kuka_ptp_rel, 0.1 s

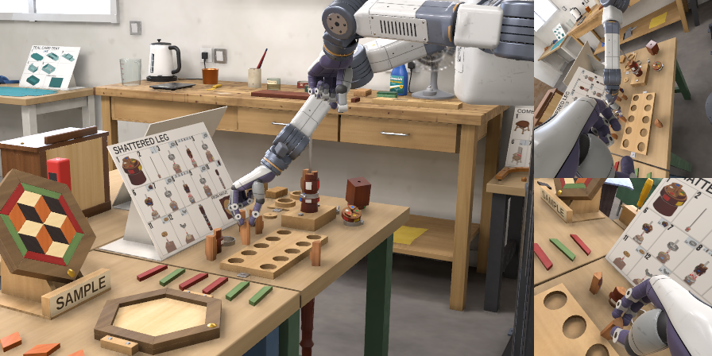R joints 70 2 -114 59 38 -35 97, 625 91 64, -2 26 -97, 100 8 0, 8, tips 15 35 124, 24 58 125, 6 56 125, -10 43 56, -22 42 51. L joints 50 90 -46 117 -61 68 131, 401 332 368, 0 0 -100, -31 95 0, 23, tips 16 -21 107, 17 -73 108, 6 -44 74, -10 -40 66, -21 -39 59. Torso joints 817. Base. Camera 331 1825 587, 14 -96 -23, -99 -14 0

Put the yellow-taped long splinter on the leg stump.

R: PTP_REL {A1 0.81, A2 2.61, A3 0.87, A4 5.63, A5 -1.66, A6 -4.48, A7 3.72}
R: GRIP(0.0)
L: PTP_REL {A1 0.04, A2 -0.08, A3 0.04, A4 0.07, A5 -0.10, A6 0.04, A7 0.18}
L: GRIP(22.6)
